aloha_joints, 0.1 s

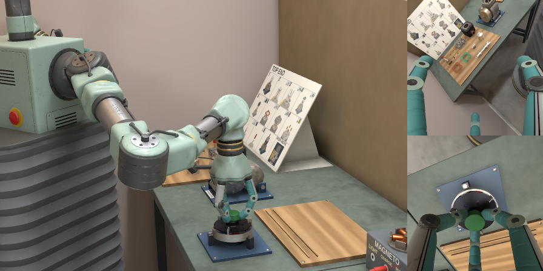R joints 117 129 -116 129 -146 120 142, 143 -531 79, 0 0 -100, 100 1 0, 27, tips 0 -22 146, 18 10 146, -19 10 146. L joints 41 55 -4 131 -113 110 -131, 397 213 308, 30 -69 -66, -92 -40 0, 142, tips 0 82 147, 71 -41 147, -71 -41 147. Torso joints 371. Base. Camera -1007 -1310 669, 77 57 -28, 59 -81 -4
[0.714, 0.951, -0.063, 2.280, -1.975, 1.918, -2.284, 1.00, 0.000, 0.082, 0.147, 0.071, -0.041, 0.147, -0.071, -0.041, 0.147, 2.049, 2.245, -2.024, 2.253, -2.553, 2.095, 2.470, 0.19, 0.000, -0.022, 0.146, 0.018, 0.010, 0.146, -0.019, 0.010, 0.146, 0.371, 0.000, 0.000, 0.000]

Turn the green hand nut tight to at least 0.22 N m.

[0.714, 0.951, -0.063, 2.280, -1.975, 1.918, -2.284, 1.00, 0.000, 0.082, 0.147, 0.071, -0.041, 0.147, -0.071, -0.041, 0.147, 2.048, 2.245, -2.023, 2.252, -2.553, 2.095, 2.469, 0.08, 0.000, -0.017, 0.144, 0.009, 0.007, 0.142, -0.011, 0.005, 0.142, 0.371, 0.000, 0.000, 0.000]
